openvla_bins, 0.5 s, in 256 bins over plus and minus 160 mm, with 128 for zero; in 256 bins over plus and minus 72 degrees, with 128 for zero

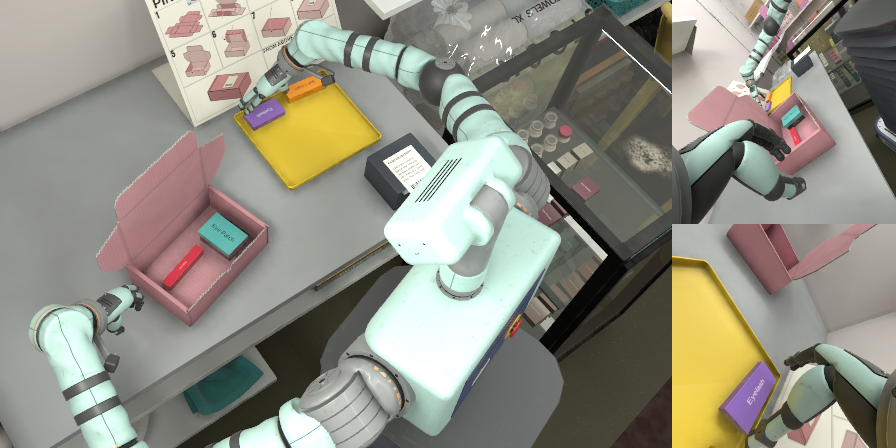R -155 -271 1773, -22 27 94, -82 48 -33, 81, tips 13 -13 102, 17 89 104, 3 92 104. L -362 162 1403, -3 41 91, -45 81 -38, 34, tips 13 -16 104, 18 -63 105, 4 -63 105. Base. Camera 2340, 7 -48 -87

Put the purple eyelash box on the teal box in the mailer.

125 145 156 128 128 128 255 128 128 128 128 128 128 128 128 128 128 128 128 128 128 128 108 128 128 128 128 128 128 128 128 128 128 128 128
